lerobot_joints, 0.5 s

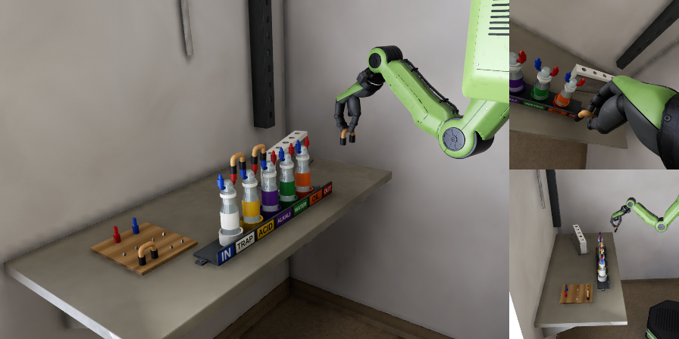R joints 26 -1 103 -91 -2, 589 -144 1018, 0 0 -100, 100 4 0, 7, tips 15 37 123, 24 60 124, 6 59 124, -10 43 56. Torso joints 811. Base. Camera -316 761 1344, 79 -51 -33, -55 -83 -4
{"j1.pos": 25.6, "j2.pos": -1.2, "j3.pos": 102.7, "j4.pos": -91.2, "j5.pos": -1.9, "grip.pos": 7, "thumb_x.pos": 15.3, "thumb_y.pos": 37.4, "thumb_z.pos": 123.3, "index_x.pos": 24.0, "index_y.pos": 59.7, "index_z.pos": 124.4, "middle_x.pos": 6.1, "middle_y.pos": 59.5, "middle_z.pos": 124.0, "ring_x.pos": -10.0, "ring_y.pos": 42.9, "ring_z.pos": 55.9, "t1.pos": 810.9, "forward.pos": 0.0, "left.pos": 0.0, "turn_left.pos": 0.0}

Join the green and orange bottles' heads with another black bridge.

{"j1.pos": 39.8, "j2.pos": -10.1, "j3.pos": 79.6, "j4.pos": -83.2, "j5.pos": -13.0, "grip.pos": 0, "thumb_x.pos": 16.0, "thumb_y.pos": 48.8, "thumb_z.pos": 119.2, "index_x.pos": 22.3, "index_y.pos": 54.3, "index_z.pos": 122.7, "middle_x.pos": 6.3, "middle_y.pos": 53.9, "middle_z.pos": 121.5, "ring_x.pos": -10.0, "ring_y.pos": 43.0, "ring_z.pos": 55.9, "t1.pos": 810.9, "forward.pos": 0.0, "left.pos": 0.0, "turn_left.pos": 0.0}
